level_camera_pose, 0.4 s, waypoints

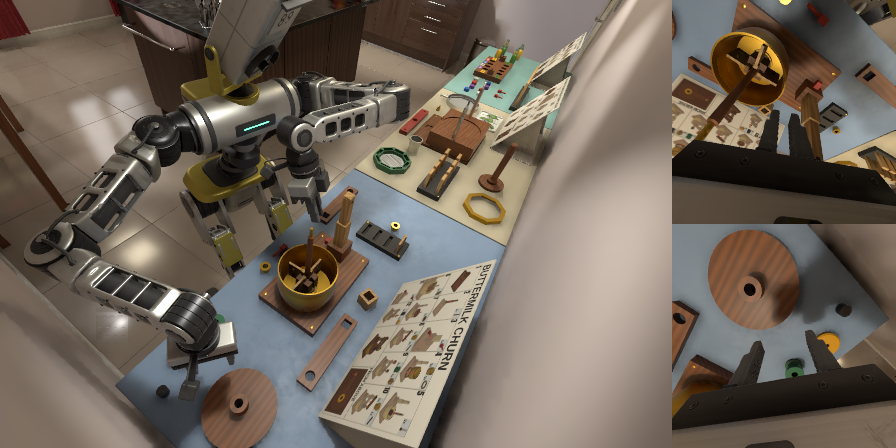R -168 699 221, 0 100 0, -95 0 -31, 58. L 20 566 530, 27 95 -13, 27 5 96, 14. Base. Camera 1581, 9 74 66, 99 -12 0
R458675305500600500405500469058 L505641383527595487527505596014 B500500500

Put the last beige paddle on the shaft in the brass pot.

L524622401523597497490505599018
